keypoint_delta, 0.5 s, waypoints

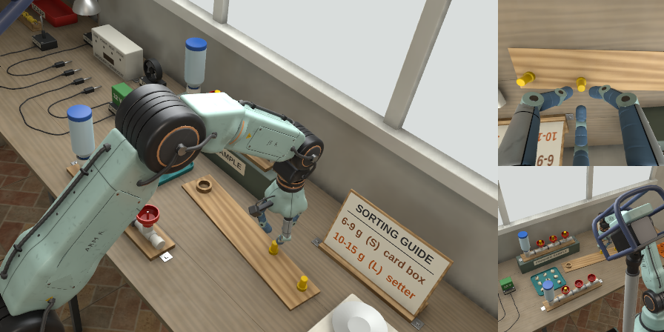R 171 846 784, 0 100 1, -14 -1 99, 30, tips 0 -23 146, 20 11 147, -20 12 146. Base. Camera 927, 8 64 76, 99 -12 0

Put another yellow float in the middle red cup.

R499525501501500505502500496t500500500i500499500m500500500 B500500500
